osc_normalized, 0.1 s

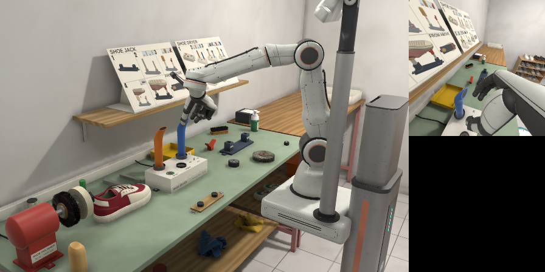R 604 101 285, 48 0 -88, 4 -100 3, 57, tips 21 27 176, 34 105 178, 9 105 178, -14 57 93, -30 55 85. Base. Camera -444 1327 762, 59 -74 -32, -79 -62 0

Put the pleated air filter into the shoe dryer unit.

[0.000, -0.006, 0.001, 0.000, 0.000, 0.000, 0.17, 0.000, 0.000, 0.000, 0.000, 0.000, 0.000, 0.000, 0.000, 0.000, 0.000, 0.000, 0.000, 0.000, 0.000, 0.000, 0.000, 0.013, 0.000]
